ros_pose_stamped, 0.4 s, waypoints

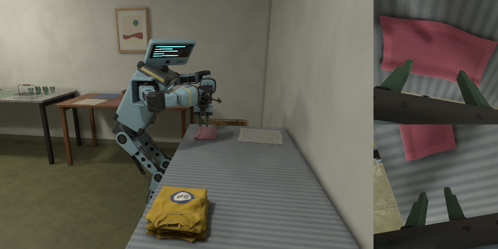R 446 -308 913, 0 17 -98, 100 1 0, 30. L 448 -83 881, 0 0 -100, 1 -100 0, 80. Base. Camera 603 -1878 1388, -16 94 -29, 99 16 -1
right_pose: {position: {x: 0.4461, y: -0.3076, z: 0.9134}, orientation: {x: -0.701, y: -0.708, z: -0.061, w: 0.062}}
right_gripper: {position: 0.0303}
left_pose: {position: {x: 0.4478, y: -0.0829, z: 0.8814}, orientation: {x: 1.000, y: 0.004, z: 0.001, w: 0.001}}
left_gripper: {position: 0.0803}
base: {forward: 0.0000, left: 0.0000, turn_left: 0.000}

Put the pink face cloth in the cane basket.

right_pose: {position: {x: 0.4464, y: -0.3076, z: 0.9131}, orientation: {x: -0.700, y: -0.708, z: -0.061, w: 0.061}}
left_pose: {position: {x: 0.4486, y: -0.0844, z: 0.8702}, orientation: {x: 1.000, y: 0.005, z: 0.002, w: 0.001}}
